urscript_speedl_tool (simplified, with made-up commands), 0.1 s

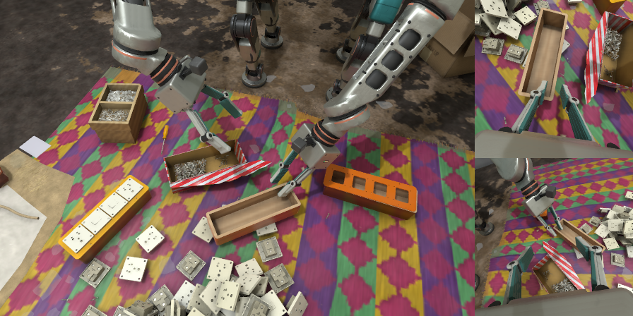R -22 525 465, 65 74 -17, -24 -1 -97, 100. L 112 698 420, -46 86 -19, -39 0 92, 34. Camera 772, -1 81 59, 100 1 0

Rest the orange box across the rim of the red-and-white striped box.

right: speedl(in_tool([0.000, 0.000, 0.000, 0.00, 0.00, 0.00]), a=5)
right: rq_move(77)
left: speedl(in_tool([0.000, 0.000, 0.000, 0.00, 0.00, 0.00]), a=5)
left: rq_move(196)
